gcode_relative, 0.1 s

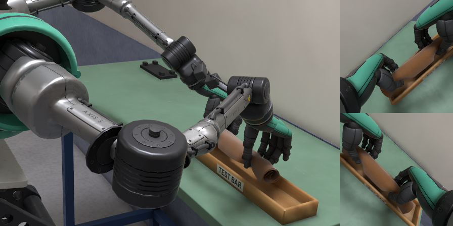R 531 -262 930, -1 12 -99, 96 27 2, 25, tips 19 21 125, 21 64 126, 4 57 128, -13 54 121, -28 89 109. L 536 -128 933, 0 -13 -99, -97 23 -4, 26, tips 16 -20 125, 21 -63 126, 4 -59 127, -13 -56 122, -27 -56 109. Base. Camera -148 -1071 1427, 46 81 -36, 88 -48 5

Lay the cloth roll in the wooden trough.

T1 G91 G1 X0.0 Y0.0 Z0.0 A0.0 B0.0 C0.0 S10.3
T2 G91 G1 X0.0 Y0.0 Z0.0 A0.0 B0.0 C0.0 S11.1
M100 (base) 0.4 -4.3 0.0
